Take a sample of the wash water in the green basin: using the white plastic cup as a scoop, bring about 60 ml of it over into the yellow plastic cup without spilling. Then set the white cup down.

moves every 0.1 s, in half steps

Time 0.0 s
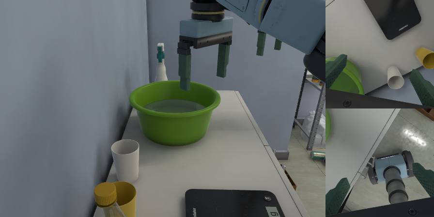C525 R593555475500600501574500567110e659510507 L524550383501600500426500433110e558517320

hold
hold
L497502499498502501500
L493504499499504503500
L487506501498506505500
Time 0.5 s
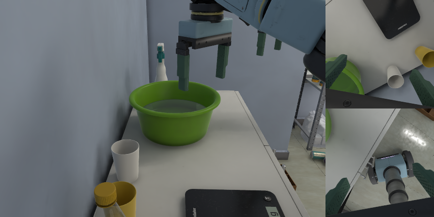C525 R593555475500600501574500567110e659510507 L523551383499600499424499435110e557516320

L482510501498510508500
L478512501494512510500
L473514501493514513500
L469516501493518513500e494506506
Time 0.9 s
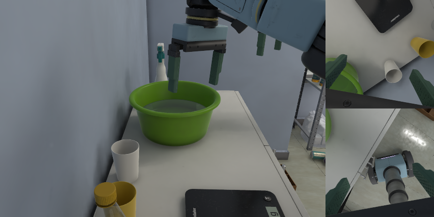C525 R593555475500600501574500567110e659510507 L518554383491600496419490443110e557516321

L466520501492522514500
L462522501488524516500
L458520503487528518500
L456522504486532519500e491508509
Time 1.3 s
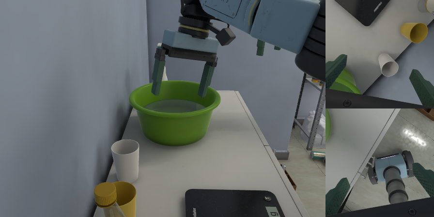C525 R593555475500600501574500567110e659510507 L510558383478597490411476461110e556516323

L455524505483534519500e491512512
L453526506481536520500e491510512
L452524508481538520500e490508515
L455524509478540519500e491512512
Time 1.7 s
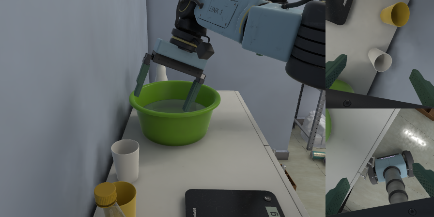C525 R593555475500600501574500567110e659510507 L499563384462591485409460491110e554518326

L456526511476542518500e491514512
L457528513473544517500e490514515
L458530514471544518500e491518512
Re500500500 L460530515470544516500e492522511
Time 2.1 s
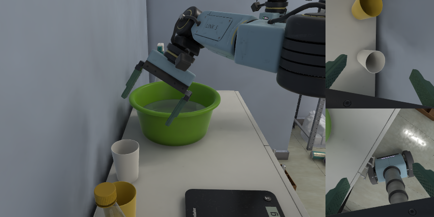C525 R593555475500600501574500567110e659510507 L490570387445581482418451529110e552521329

Re500496500 L465530515469544515500e494524510
L469530515469544515500e496522509
Re500500500 L472532515467544514500e497526506
L476532515467544514500e500528504
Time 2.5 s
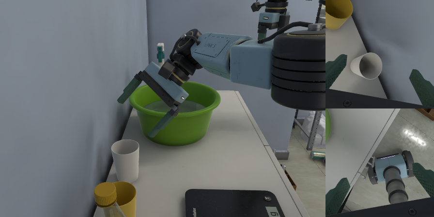C525 R593555475500600501574500567110e659510507 L483576390432571484438456565110e551526332

L481532515468540513500e500526504
L484530513470538512500e499526507
L486530512469536510500e503528501
L490530510469534510500e503526501
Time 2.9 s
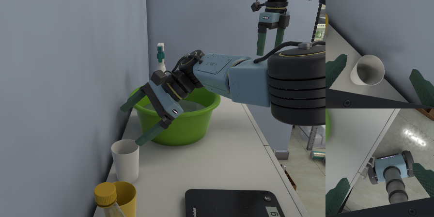C525 R593555475500600501574500567110e660510507 L480582393422562489463470588110e551532332

L493530508471530509500e503522501
L495526507474528507500e503520501
L497524506476524506500e505520497
L497522504479522507500e505518497
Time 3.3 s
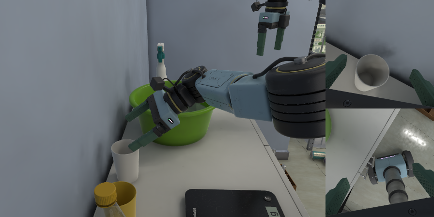C525 R593555475500600501574500567110e660510507 L479588394417556493483487598110e551537332

L499520503481518506500e504514498
L501516502485516506500e504514498
L501512502489512504500
L501510502490508503500
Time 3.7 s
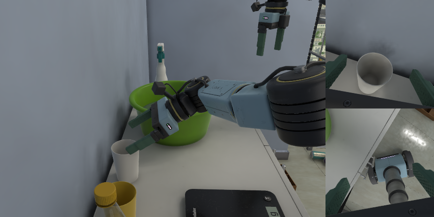C525 R593555475500600501574500567110e660510507 L479591395415552496494498600110e552540331

L500506500494506501500
L500504500
hold
hold
hold
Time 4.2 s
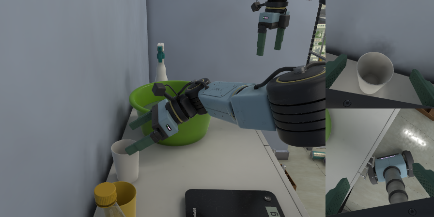C525 R593555475500600501574500567110e659510507 L479592395415552497496500600110e552540331

L495506498
L491516496
L486530496498500501500
L483542494
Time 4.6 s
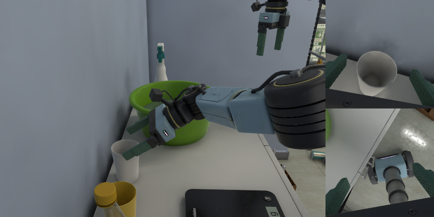C525 R593555475500600501574500567110e659510507 L476596394414551497496500600110e552541332

L484550495
L486552496
L492544498
L496534500
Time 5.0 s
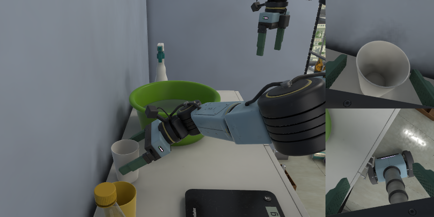C525 R593555475500600501574500567110e659510507 L474606393414551497496500600110e552546336

L498520501
L500510500
L502504499
hold
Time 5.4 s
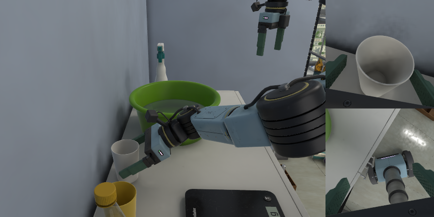C525 R593555475500600501574500567110e660510507 L474608393414551497496500600110e552548336

L500500500
hold
L500500500500500500460
L500500500500500500460
L500500500500500500460
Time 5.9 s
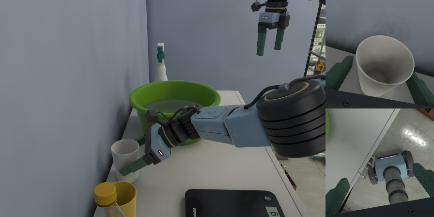C525 R593555475500600501574500567110e659510507 L474608393414551497496500600083e552548336

L500500500500500500471
hold
hold
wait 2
L500500500500500500490
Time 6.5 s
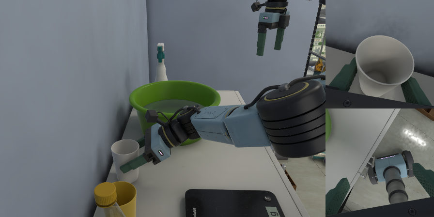C525 R593555475500600501574500567110e659510507 L474608393414551497496500600068e552548336

hold
L500498500
L500488500
L501474502501500497500
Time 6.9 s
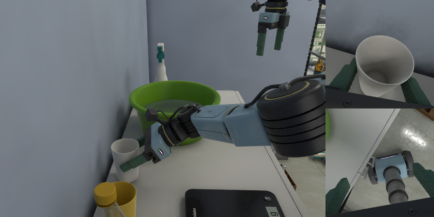C525 R593555475500600501574500567110e659510507 L474607393414552497496500600068e552547336

L503452505501500490500
L507432508501498486500
L509414513501496477500
L516406521501496470500
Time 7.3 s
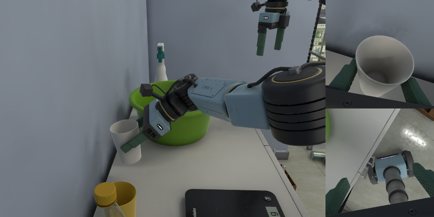C525 R593555475500600501574500567110e659510507 L475591395422563496494500600068e551541334

L523406533502496467500
L529412544501496465500
L535422556502496462500
L541432566503496464500
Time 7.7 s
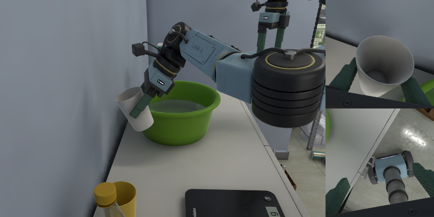C525 R593555475500600501574500567110e659510507 L482574406442581495491500600068e548537340

L547446577503494464500
L551458584503494464500
L555476591503496464500
L558490593503496464500
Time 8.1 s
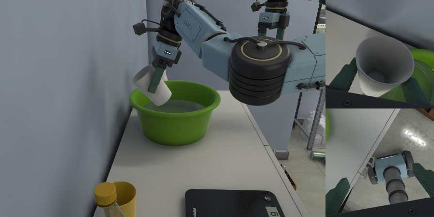C525 R593555475500600501574500567110e659510507 L493566424466594496488500599068e544536360

L558504593504496466500
L558516593506496465500
L557530592506494465500
L555542586506494465500
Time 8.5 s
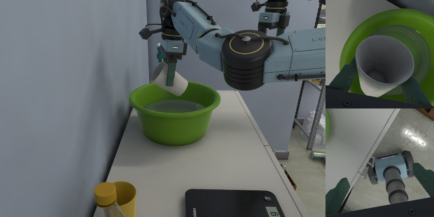C525 R593555475500600501574500567110e659510507 L506571444492600499484500599068e544537380

L551554579506496465500
L546564571507496467500
L538568557506496469500
L528564542506496474500
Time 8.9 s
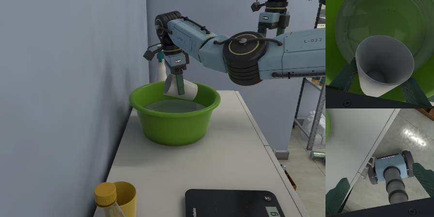C525 R593555475500600501574500567110e659510507 L515584458516599503481500598068e550540396

L516546525504498482500
L509530513503498489500
L503514505
hold
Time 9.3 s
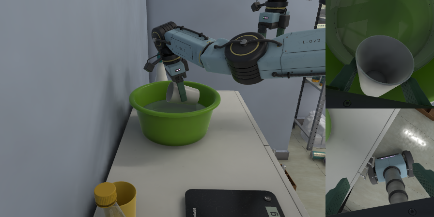C525 R593555475500600501574500567110e660510507 L516590461523597505479499598068e552541402

L500500500
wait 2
L500504500
L500510500
L500522500499500498500
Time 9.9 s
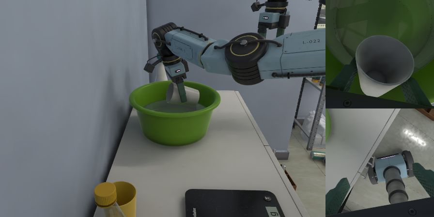C525 R593555475500600501574500567110e659510507 L516591461523597505480499598068e552542402

L500530500
L500538500
L499542498
L502540499
